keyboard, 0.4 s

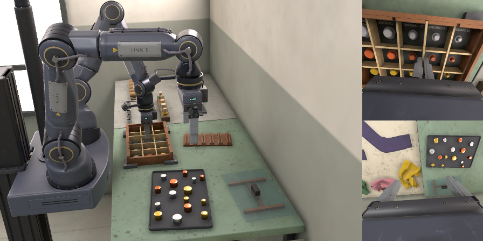R 10 476 955, 0 100 0, -13 0 99, 110. L -168 796 1539, 0 100 0, -13 0 99, 3. Base. Camera 840, -1 43 90, 100 3 0

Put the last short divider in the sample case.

L> f9 x3
